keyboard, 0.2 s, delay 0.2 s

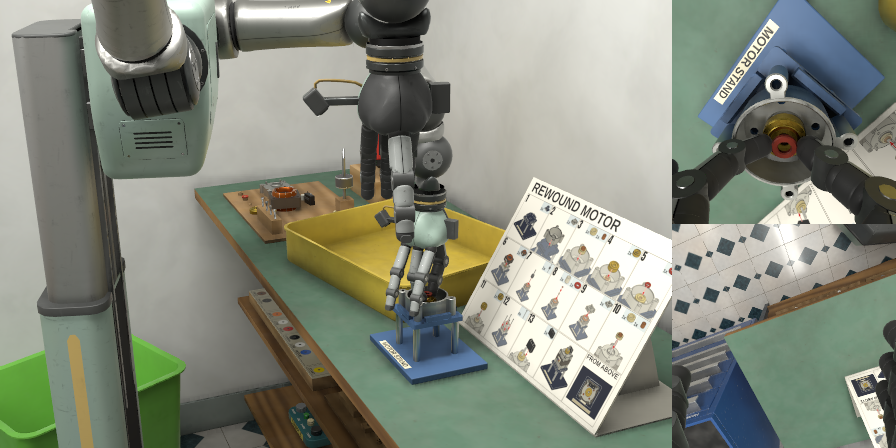R 56 301 937, 0 100 0, -7 0 100, 126, tips 0 -75 145, 23 74 147, 0 74 147, -23 74 147. L 137 605 1409, -1 100 -3, 57 3 82, 15, tips 0 18 145, 23 -82 143, 0 -15 146, -23 -82 143. Base. Camera 1528, -1 32 95, 100 3 0

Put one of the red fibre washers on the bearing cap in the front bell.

L> z5 thumb 0 2 0 middle 0 -1 0
